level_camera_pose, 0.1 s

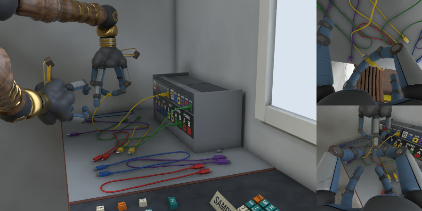R -260 219 1016, 28 18 94, 64 70 -32, 54, tips 0 -37 179, 37 0 179, 0 37 179, -38 0 179. L -180 246 1203, 0 100 0, 96 0 -29, 9, tips 0 14 161, 116 0 177, 0 -15 162, -116 0 177. Base. Camera 1209, -1 23 97, 100 3 0
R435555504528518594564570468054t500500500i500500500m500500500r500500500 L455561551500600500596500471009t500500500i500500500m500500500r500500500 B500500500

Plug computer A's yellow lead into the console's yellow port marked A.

R442552510528518594564569468054m500501500 L455561551500600500596500471000t500493495m500512491r501500501
